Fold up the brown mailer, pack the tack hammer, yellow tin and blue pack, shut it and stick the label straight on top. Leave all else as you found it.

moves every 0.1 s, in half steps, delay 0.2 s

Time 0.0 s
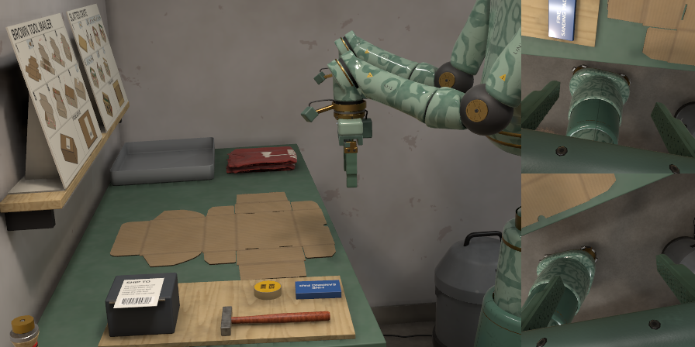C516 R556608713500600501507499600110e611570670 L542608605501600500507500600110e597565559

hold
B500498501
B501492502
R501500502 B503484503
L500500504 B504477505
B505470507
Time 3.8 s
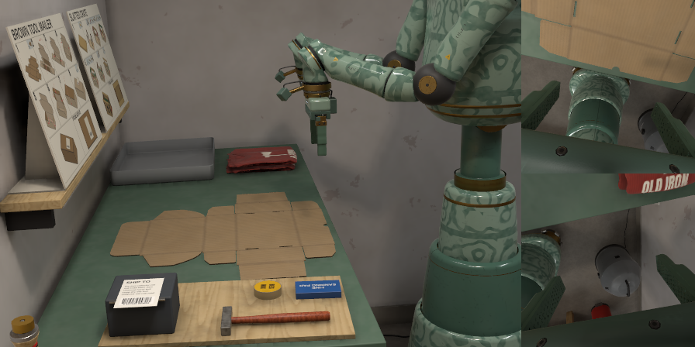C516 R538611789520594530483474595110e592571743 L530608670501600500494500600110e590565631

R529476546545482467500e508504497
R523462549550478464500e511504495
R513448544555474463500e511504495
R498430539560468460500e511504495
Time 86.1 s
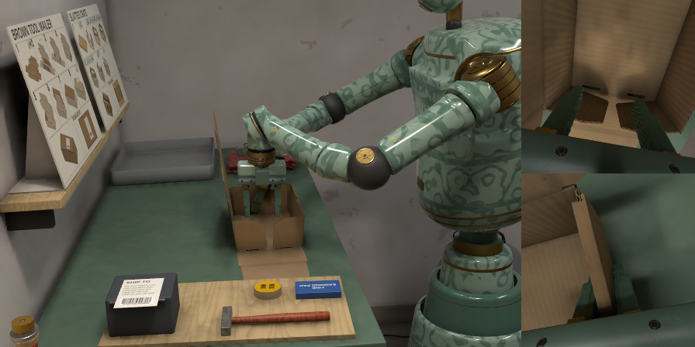C516 R488659704464593497495501600015e546602765 L494642646497600500600503504059e551602602

R502560496
R496504500500500500500
R496502500500500500500
hold
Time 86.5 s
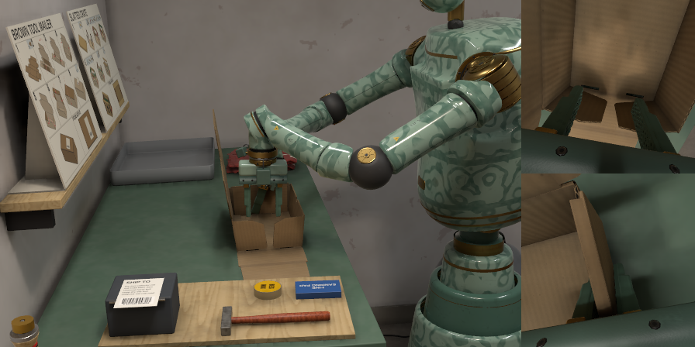C516 R488659704468595498494501600014e546602764 L494642646497600500600503504059e551602602

hold
hold
R500508500
R501508502502500503500
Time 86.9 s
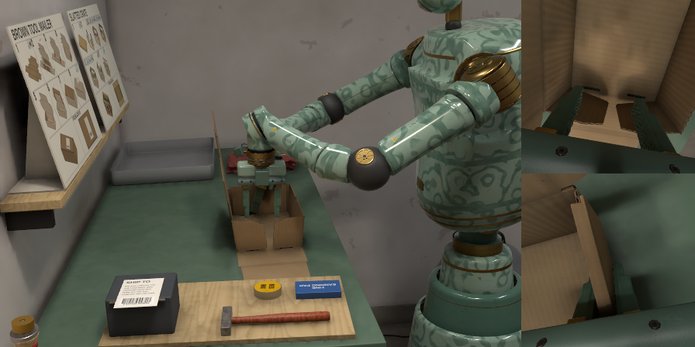C516 R487658703466594497495501600014e546602764 L494642646497600500600503504059e551602601

R500508504504500502500
R501510506507500503500
R501510509508500502500
R501510509510500501500
R501512509511500503500
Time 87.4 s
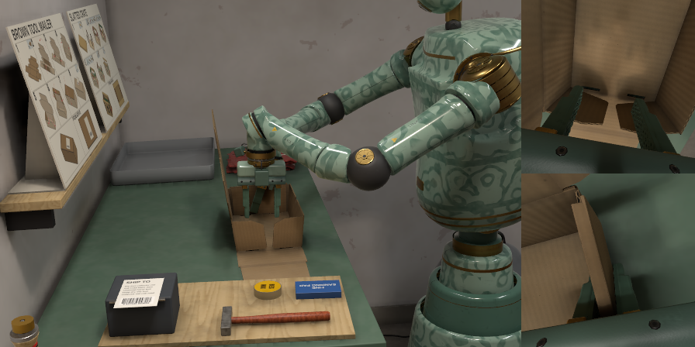C516 R487658704466594500494498600015e545602763 L494642646497600500600503504059e551602602

hold
R501512506504502502500
hold
hold
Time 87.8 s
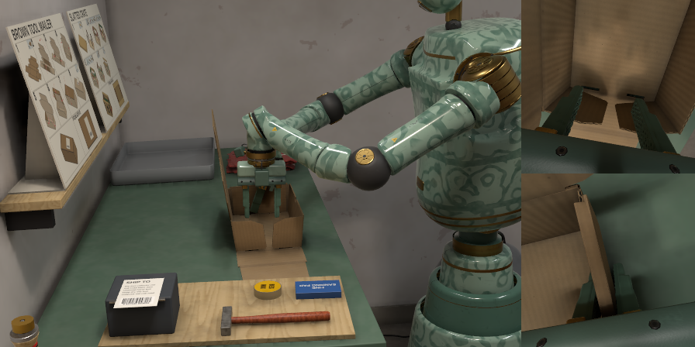C516 R487658704466594504494493600015e545602762 L494642646497600500600503504059e551602602

R501512509507502503500
R500512512511502503500
R500514512511500503500
R500514512511502503500
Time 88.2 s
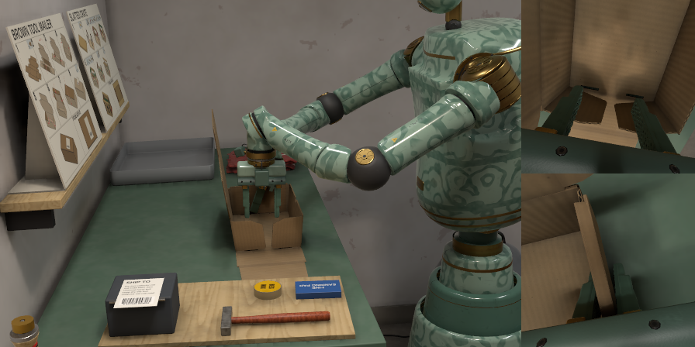C516 R487658705465593507494490599015e544601762 L494642646497600500600503504059e551602602

R500514512510502501500
hold
hold
R499520510
R499526510
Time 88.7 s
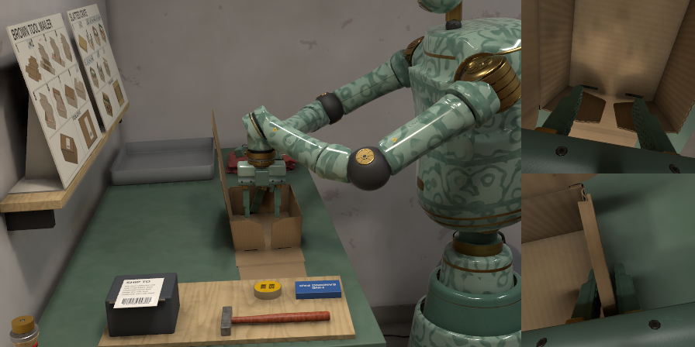C516 R487658705465593509494488599016e544601761 L494642646497600500600503504059e551602602

R500532512
R500536512
R500536512
hold
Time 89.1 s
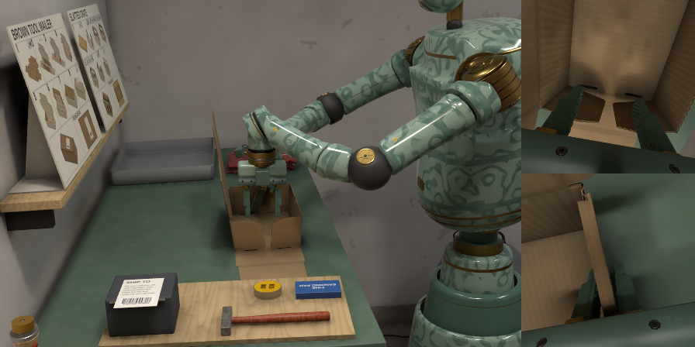C516 R487659705465593509494488599017e544601761 L494642646497600500600503504059e551602602

hold
R500534514511502503500
R501532516515502502504
hold
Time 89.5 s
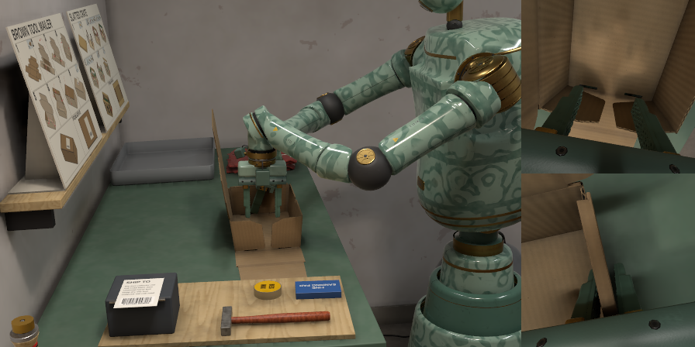C516 R487659705465593509493488599017e544602760 L494642646497600500600503504059e551602602

R499532513
hold
R499534510
R498536508
